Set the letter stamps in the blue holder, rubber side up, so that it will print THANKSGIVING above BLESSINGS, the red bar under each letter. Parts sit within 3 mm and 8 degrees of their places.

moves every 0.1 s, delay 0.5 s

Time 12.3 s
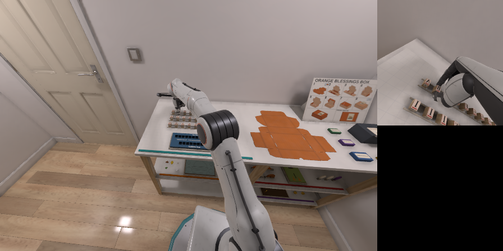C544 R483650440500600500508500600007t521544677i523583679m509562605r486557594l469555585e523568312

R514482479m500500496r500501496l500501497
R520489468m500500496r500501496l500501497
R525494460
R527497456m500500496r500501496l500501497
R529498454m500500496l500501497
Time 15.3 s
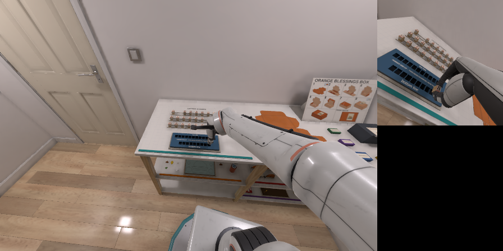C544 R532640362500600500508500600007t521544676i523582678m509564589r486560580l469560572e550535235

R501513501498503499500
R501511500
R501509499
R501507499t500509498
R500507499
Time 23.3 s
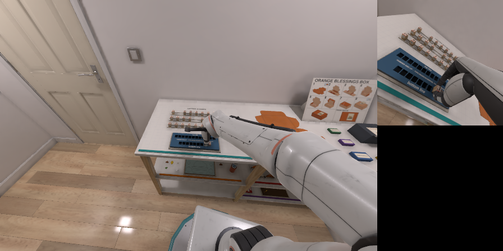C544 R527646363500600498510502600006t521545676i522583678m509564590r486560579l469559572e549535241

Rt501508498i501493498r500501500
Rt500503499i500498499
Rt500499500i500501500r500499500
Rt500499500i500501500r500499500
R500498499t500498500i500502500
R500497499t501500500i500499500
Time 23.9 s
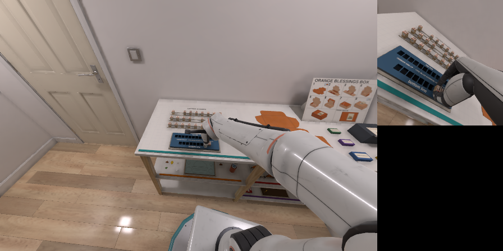C544 R527649363500600498510502599006t521545676i522583678m509564590r486560579l469559572e549535243

R501491500t500497500i499503500
R501485501t500492500i499511500m500500503r500500504l501498505
R499482507t500491500i499513500m500498510r500499505l500498505
R496484516t500495500m500500508r500496506l501498508
R492491527t500499500m500500503r500498508l501498506
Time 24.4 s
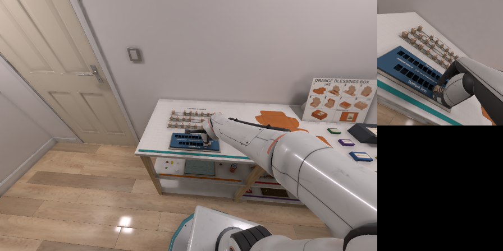C544 R527648363500600498510501599010t521543677i522585678m509564590r486560580l469559572e549535243

R490497535m500500503l500500504
R489500542m500500503r500501505l500500502
R488500545m499501505r500500503l501500502
R487500546m499500503l501500502
R487499547502499500500m500500503r500500501l501499502
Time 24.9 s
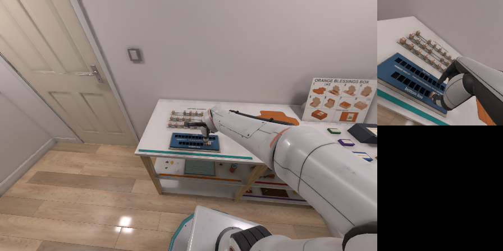C544 R525641368500600498510501599024t521535677i521598678m509562598r486557586l469557579e549535243

R488499547m500500503
R488499546m500500503
R488499545
R488499546
R488499546503500501500
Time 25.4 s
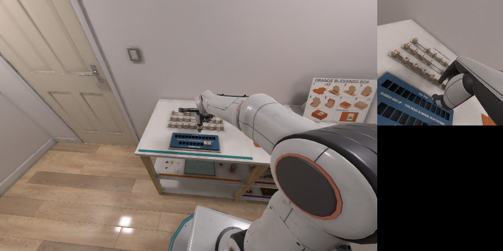C544 R518641391501600497509503600024t521535677i522598678m509562603r486557593l470556584e544536265

R489499546
R489498543
R490499538
R493501529
R496503520
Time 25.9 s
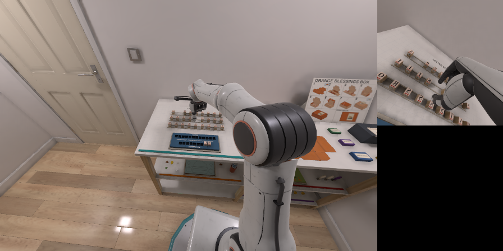C544 R511641416501600497509503600024t521535677i522598678m509562605r486557594l470555585e538545287

R498502510
hold
hold
hold
hold
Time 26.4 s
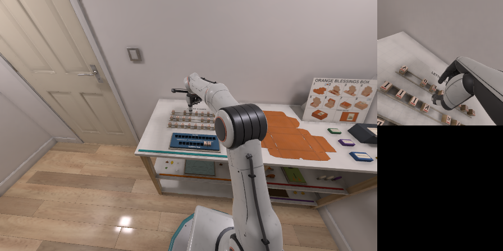C544 R506642436500600498508502600024t521535677i522598678m509562605r486557594l470555585e534557305

hold
R501498498
hold
hold
R501499499
hold
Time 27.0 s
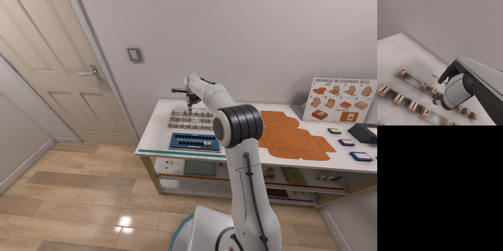C544 R505643438500600500508500600024t521535677i522598678m509562605r486557594l470555585e533559307

hold
R501506499t500505500i500494500
R501513499500499500500
R501516499t500505500i500493500
R501512499t500504500i500493500
R500508499t500504500i500493500
R500505499t500504500i501493500
Rt500504500i501493500
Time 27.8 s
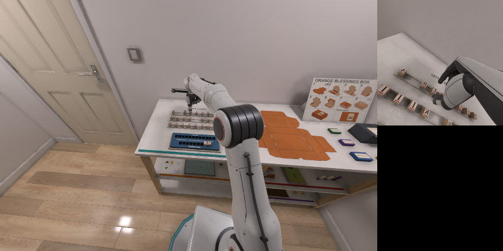C544 R505643438500600500509500600022t521536677i522597679m509562605r486557594l470555585e533559307

R501500499t500504500i501493500
R501499499t500502500i500496499
R501498499t500505498i501493497m500500498r500500498l500500498
R501493499t500509497i501490496m500499495r500500496l501500496
R501486499t501511497r500500496
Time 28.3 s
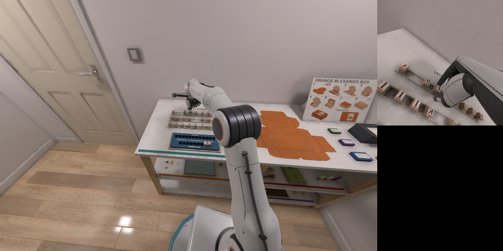C544 R505650438500600500508500600010t522543677i522587679m509562606r486557594l470555585e533560308

R501480498t501512497i502490497m500500495r500500496l501501496
R501478495t501511497m500500495r500500496l501501496
R503479486r500500496
R505483475i501490497m500500496r499501496l500501497
R508489462m500500496r499501496l500501497
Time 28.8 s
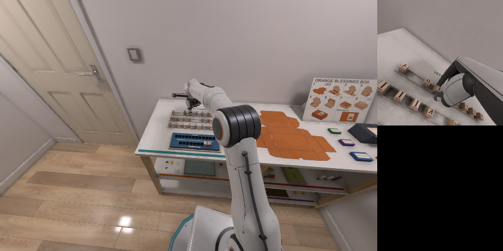C544 R505650438500600500508500600006t521544677i523582678m509562603r486557591l470555583e533560308

R510494454
R511497451m500500496r500501497l500501497
R511499450
R511499450m500501497r500502498l500501498
R510499452
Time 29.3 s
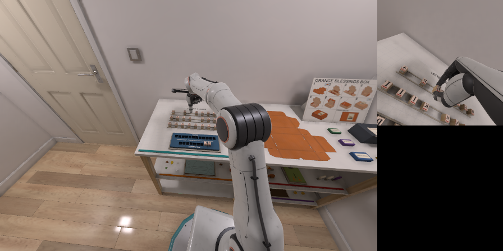C544 R506641434500600500508500600005t521545676i523582678m509562597r487557586l471556577e534554301

R510499451m500502498r499502499l500501499
R510499450
R511499450r499502499
R511499451
R510500455
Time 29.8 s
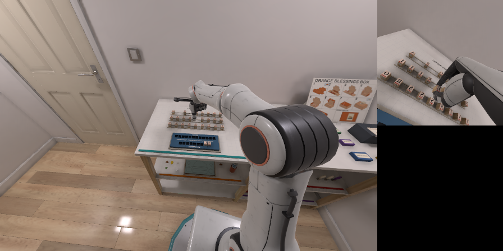C544 R512639408500600501508499600006t521545676i522583678m509563591r486558581l469559573e540541279

R509500459
R507499466
R505499474
R504502481
R504503486499500500500
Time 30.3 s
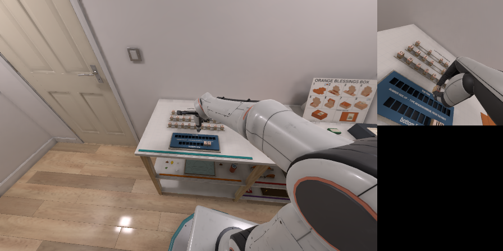C544 R517638384500600501508499600007t521545676i522583678m509565589r485561580l469560572e546535256

R502502493
hold
hold
hold
hold
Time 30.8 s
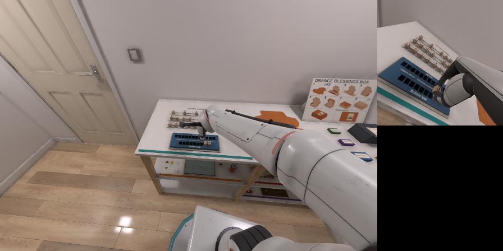C544 R521639365500600501508499600007t521545676i522583678m509565589r485561579l469560572e550535240

R501499499
R501502500499501500500
R501508501499502499500
R500512501
R500512500
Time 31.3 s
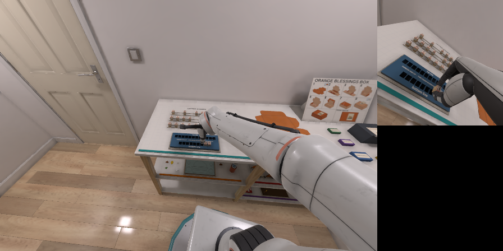C544 R521640363500600500508500600007t521545676i522583678m509565589r485561579l469560572e550535239

R500509500500500500500
R501508499
R501508499
R501508499
R500507499
hold
